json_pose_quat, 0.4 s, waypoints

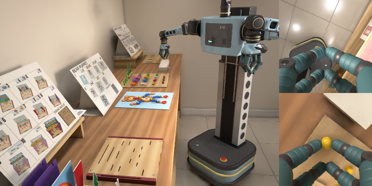R -97 -758 830, 0 -3 -100, 99 -16 0, 11, tips 19 -12 132, 19 15 132, -19 7 131, -19 -6 131. L 339 352 1005, 0 0 -100, 91 -41 0, 0, tips 19 6 130, 19 -7 130, -19 -8 130, -19 5 130. Base. Camera 1370 917 1343, -52 -77 -37, -81 58 -7
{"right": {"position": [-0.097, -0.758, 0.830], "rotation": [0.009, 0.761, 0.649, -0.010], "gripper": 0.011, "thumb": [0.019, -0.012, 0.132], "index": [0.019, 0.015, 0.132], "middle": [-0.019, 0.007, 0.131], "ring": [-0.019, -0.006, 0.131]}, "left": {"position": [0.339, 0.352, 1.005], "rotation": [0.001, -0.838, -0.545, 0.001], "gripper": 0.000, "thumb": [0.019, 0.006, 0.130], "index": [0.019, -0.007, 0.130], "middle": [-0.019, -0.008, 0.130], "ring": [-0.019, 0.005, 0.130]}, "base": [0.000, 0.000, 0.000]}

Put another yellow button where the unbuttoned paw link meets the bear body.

{"right": {"position": [-0.031, -0.714, 0.856], "rotation": [0.009, 0.713, 0.701, -0.010], "gripper": 0.000, "thumb": [0.019, -0.007, 0.130], "index": [0.019, 0.008, 0.130], "middle": [-0.019, 0.003, 0.128], "ring": [-0.019, -0.003, 0.129]}, "left": {"position": [0.339, 0.353, 1.005], "rotation": [0.000, -0.839, -0.545, 0.002], "thumb": [0.019, 0.005, 0.130], "index": [0.019, -0.003, 0.129], "middle": [-0.019, -0.005, 0.129], "ring": [-0.019, 0.001, 0.128]}}
